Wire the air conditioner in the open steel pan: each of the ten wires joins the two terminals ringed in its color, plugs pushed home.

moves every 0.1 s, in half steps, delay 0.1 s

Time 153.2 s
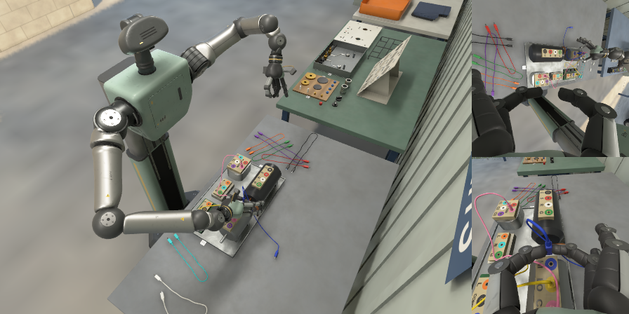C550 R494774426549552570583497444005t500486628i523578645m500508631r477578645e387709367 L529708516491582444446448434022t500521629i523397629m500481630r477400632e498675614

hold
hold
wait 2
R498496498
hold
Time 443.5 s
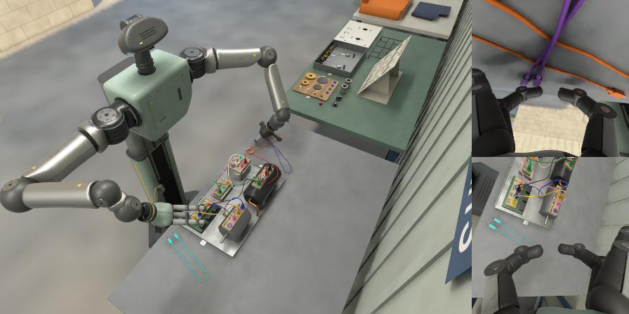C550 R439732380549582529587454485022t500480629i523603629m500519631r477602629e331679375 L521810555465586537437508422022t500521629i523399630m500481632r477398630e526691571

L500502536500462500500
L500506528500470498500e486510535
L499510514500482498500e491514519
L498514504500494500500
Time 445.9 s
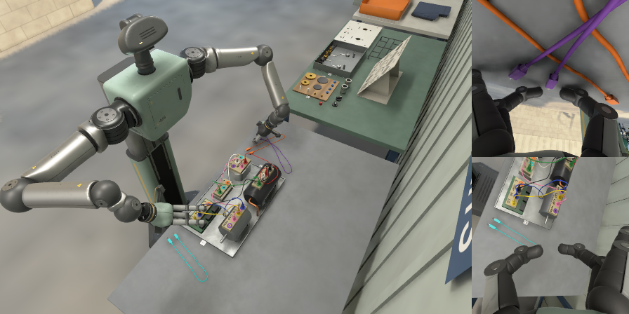C550 R438732380549582529587454485022t500480629i523603629m500519631r477602629e331678375 L516812557457586526460507408025t500524631i523397629m500481631r477398630e522694579

Lt500501501
L498502504500502500500t500500501
L504496502500514500500t500499500
L512492497502524500500t500498500
L520492491500524500500t500497499
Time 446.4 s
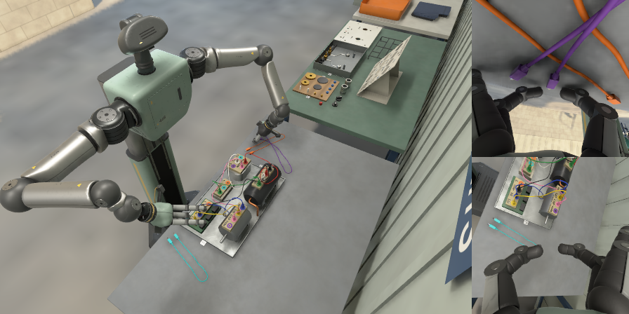C550 R438732381549582529587454485022t500480629i523603629m500519631r477602629e331678375 L517812558458586528454507411025t500524631i523397629m500481631r477398630e523693577

L523494489500518500500t500497498
L520500491
L514504493
L506508498
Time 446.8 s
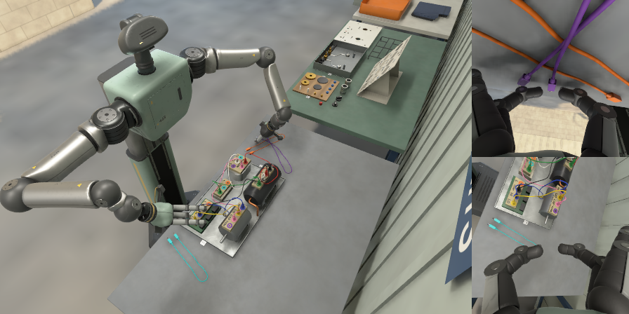C550 R439732380549582529587454485022t500480629i523603629m500519631r477602629e331678375 L521811556462586533445507417023t500521630i523397629m500481631r477398630e525693573

L500508500
L500508500
L500508500
hold
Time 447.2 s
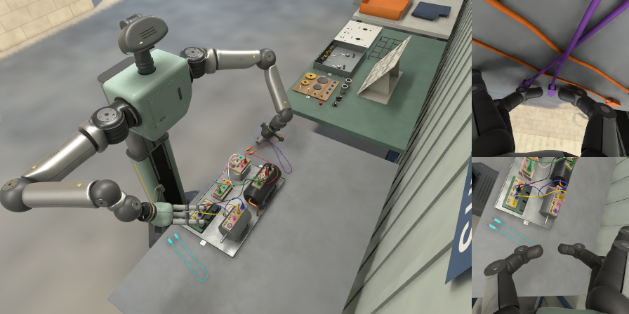C550 R438732381549582529587454485022t500480629i523603629m500519631r477602629e331678375 L522813555462586533445508417022t500521629i523397629m500481630r477398630e525694571

Lt500498500m500502501r500499499
Lt500497501m500504501
hold
Lt500497501m500504501
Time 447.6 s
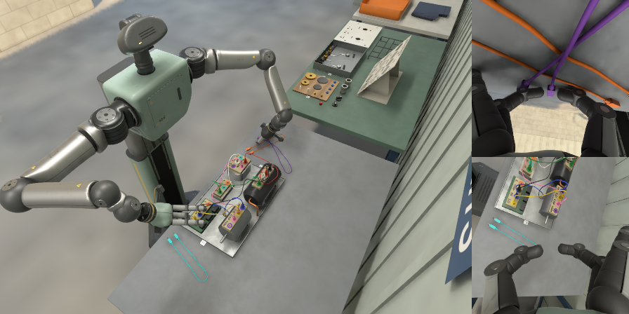C550 R438732380549582529587454485022t500480629i523603629m500519631r477602629e331678375 L522813555462586533445508417018t500519628i523397629m500484630r477399630e525695571

Lt500497500m500504500
Lt500497500m500504500
Lt500497500m500504500
Lt500496500m500504500
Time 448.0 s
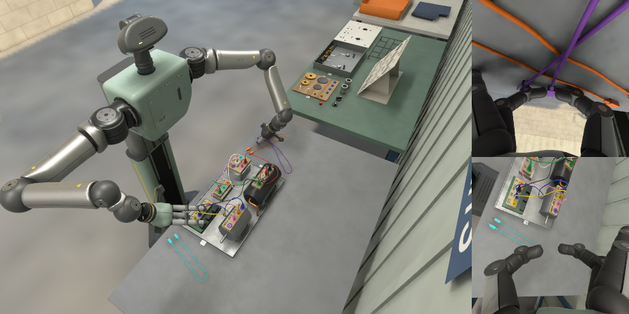C550 R438732380549582529587454485022t500480629i523603629m500519631r477602629e331678375 L522813555462586533445508417011t500516628i523397629m500487630r477399631e525695571

Lt500500499i500501501m500502499r500499499
Lt500499499i500505504m500504498r500502502
Li500506505r500505504
Lt500498499i500506505m500505498r500506505
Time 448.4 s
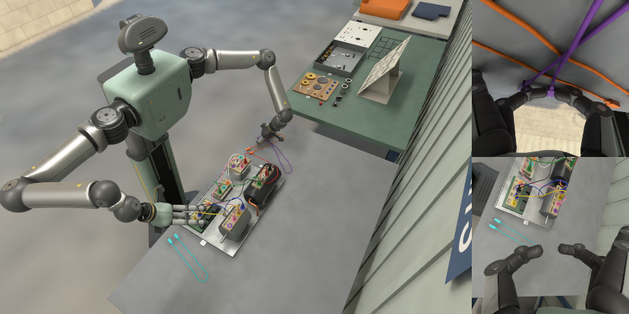C550 R438732380549582529587454485022t500480629i523603629m500519631r477602629e331678375 L522813555462586533446508417009t500515628i523399630m500488630r477400631e525695571

Li500506505r500506505
Li500506505r500506504
hold
L498494500t500494498i500506505m500509496r500501501
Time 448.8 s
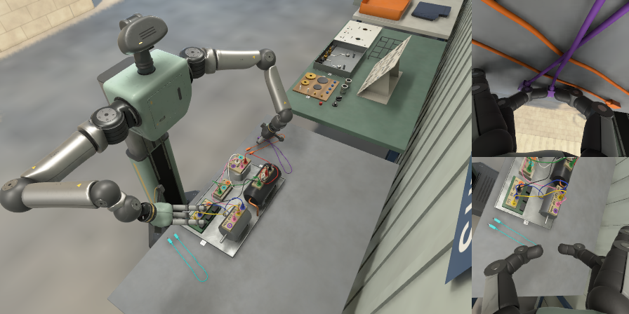C550 R438732380549582529587454485022t500480629i523603629m500519631r477602629e331678375 L522813555462586534446509417008t500515628i523401632m500489629r477407637e525695571

L498474500t500490495m500516491r500503502
L498446502496492500500t500488493i500507505m500519488r500505503
L500418502492480498500t500491495i500506504m500514492r500504502
L500404504486466497500t500494497i500505503m500509496r500505503
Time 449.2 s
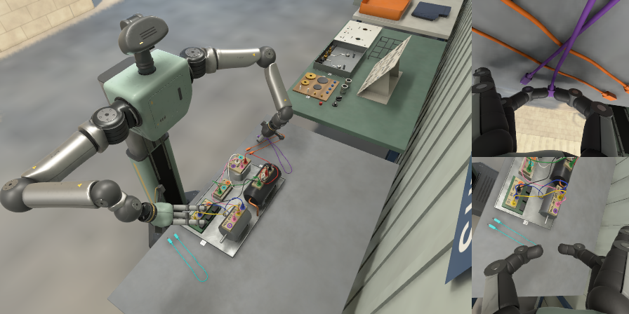C550 R439732380548582529587454485022t500480629i523603629m500519631r477602629e331678375 L522805555461587530449507414007t500514628i523408638m500490630r477412640e523688579

L502404506482456495500i500506504m500510495r500505503
L504410506478452495500t500492495i500506504m500512493r500506503
L504418504472448496500t500491495m500514492r500503502
L504428504468446494500t500489494i500502501m500516490r500502501
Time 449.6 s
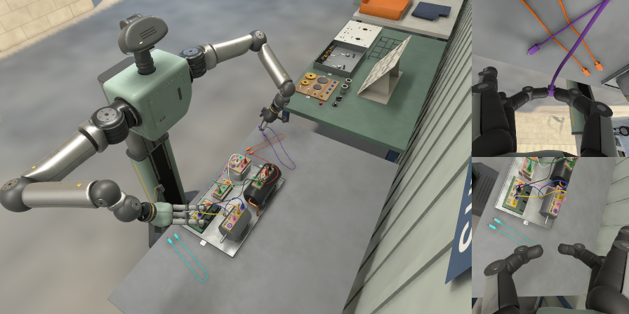C550 R438732381549582529587454485022t500480629i523603629m500519631r477602629e331678375 L523787555459591508475497403007t500514628i523413641m500490630r477417643e513683597

L504430504468446494500t500488493m500518488r500502501
L506424504467450492500t500487492m500520487r500501500
L508416502471456488500i500501500
L508406502475460485500i500502501r500501500e403512558
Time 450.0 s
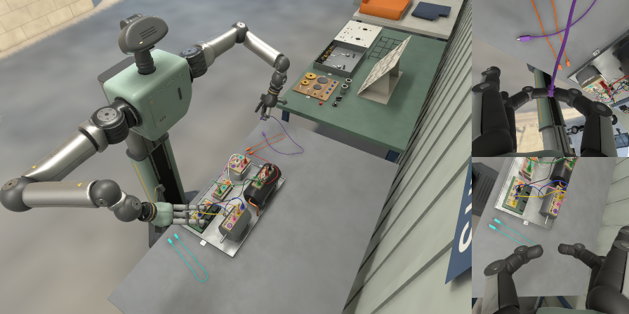C550 R439732381549582529587454485022t500480629i523603629m500519631r477602629e331678375 L525769555471590467516471406006t500514629i523416642m500490630r477420644e486685622

L510394503477460485500t500489493i500503501m500518488r500502501e405492548
L510388505481462485500t500488492i500503501m500519487r500503501e410472537
L508388506483464485500i500503501m500520486e414462529
L508384504483466485500i500503501e417462523
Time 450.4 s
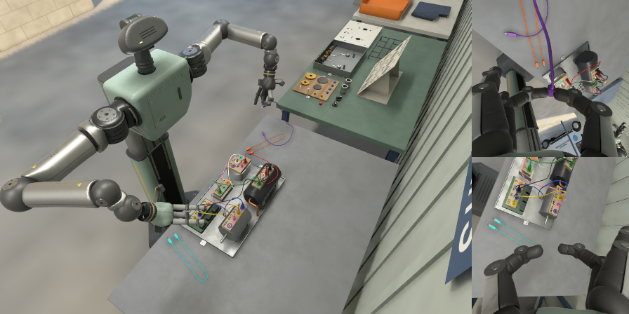C550 R439732381549582529587454485022t500480629i523603629m500519631r477602629e331678375 L528749556491586450535456417006t500514629i523419644m500490630r477421645e470683629

L508384502483472485500t500487492i500503501e429476518
L506386502485474487500e440478507
L506384502485476487500
L504384502483478489500
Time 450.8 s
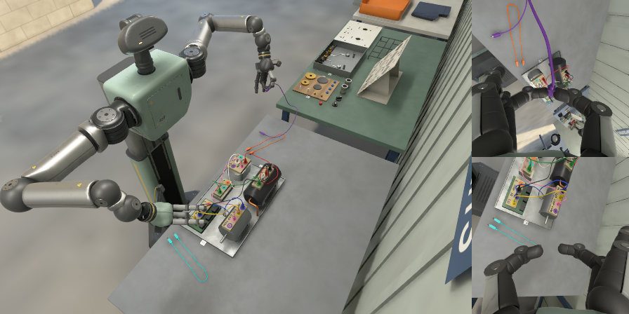C550 R439732381549582529587454485022t500480629i523603629m500519631r477602629e331679375 L530720557515579441548442434006t500514629i523422645m500490630r477423645e452676633

L502382500483478489500
L500384502483480489500e470498504
L500386500481484487500e472494500
L500382500481486487500
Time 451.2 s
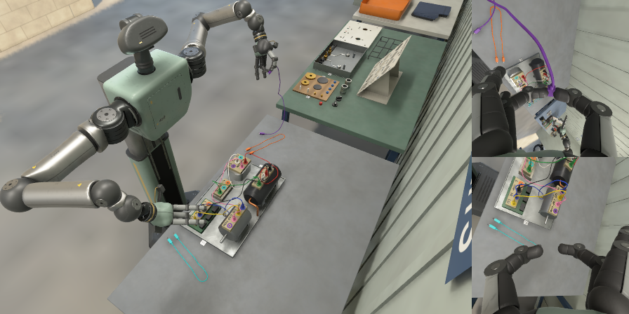C550 R439732381549582529587454485022t500480629i523603629m500519631r477602629e331679375 L531695557532570436551430450006t500514629i523423645m500490630r477423645e445675633

L500382500481488489500
L500386500479490489500
L500384500479492489500
L500388500479494491500e524498501
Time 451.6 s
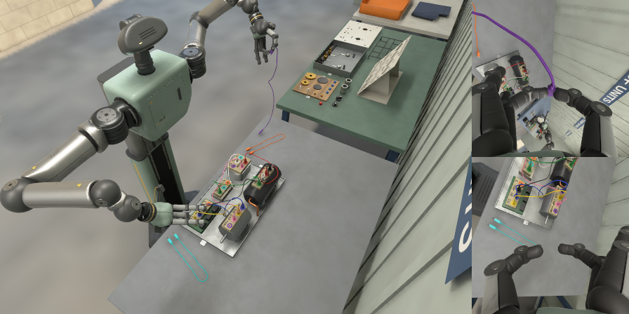C550 R439732381549582529587454485022t500480629i523603629m500519631r477602629e331679375 L531670556543557430548420465006t500514629i523423645m500490630r477423645e446675633

L500394500480496493500e530494498
L500408500482496493500e528494496
L500430502486496497500
L498454502490496499500
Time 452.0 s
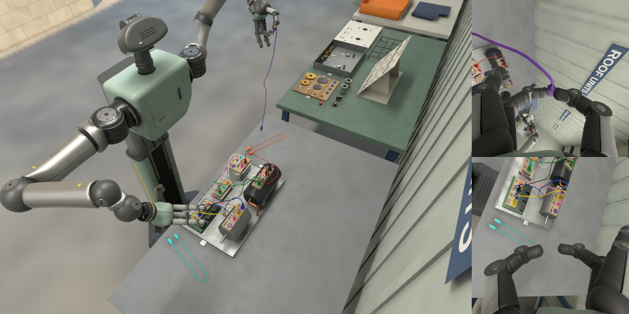C550 R439732381549582529587454485022t500480629i523603629m500519631r477602629e331679375 L531651556547546425545414476006t500514629i523423645m500490630r477423645e451673633

L498478500
hold
hold
hold
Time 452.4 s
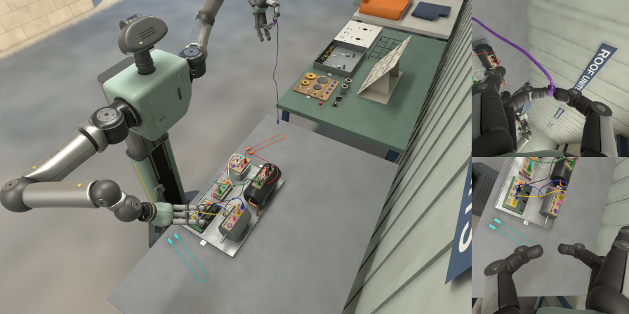C550 R439732381549582529587454485022t500480629i523603629m500519631r477602629e331679375 L531644556549543424545413481006t500514629i523423645m500490630r477423645e453672633

hold
hold
hold
hold
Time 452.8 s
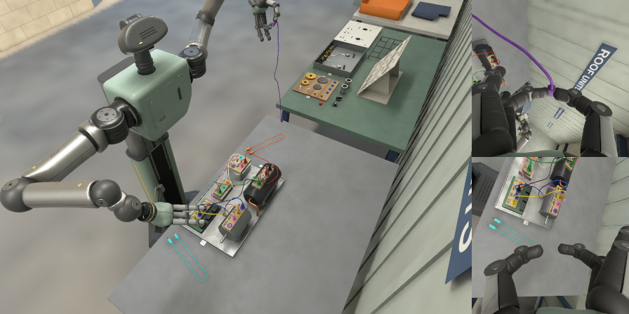C550 R439732381549582529587454485022t500480629i523603629m500519631r477602629e331679375 L531644556549542424545413481006t500514629i523423645m500490630r477423645e453672633

hold
hold
hold
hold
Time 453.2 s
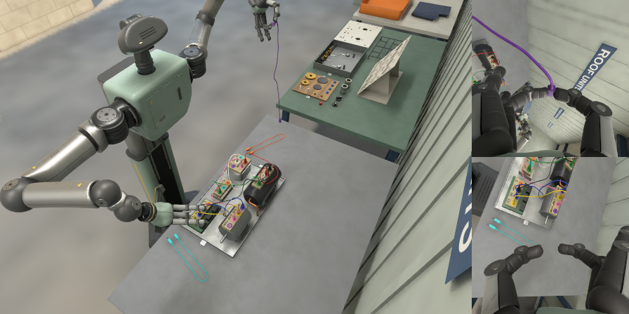C550 R439732381549582529587454485022t500480629i523603629m500519631r477602629e331679375 L531645556549542424545413481006t500514629i523423645m500490630r477423645e453672633

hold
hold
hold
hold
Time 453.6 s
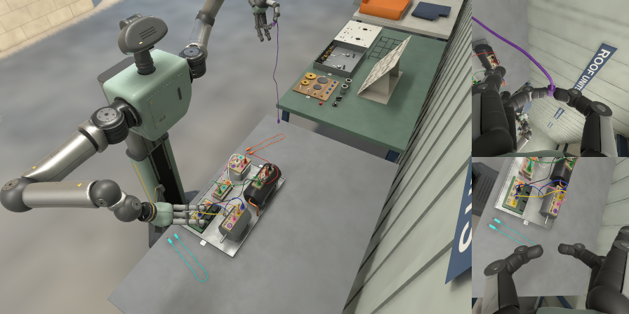C550 R439732381549582529587454485022t500480629i523603629m500519631r477602629e331679375 L531645556549542424545413481006t500514629i523423645m500490630r477423645e453672633

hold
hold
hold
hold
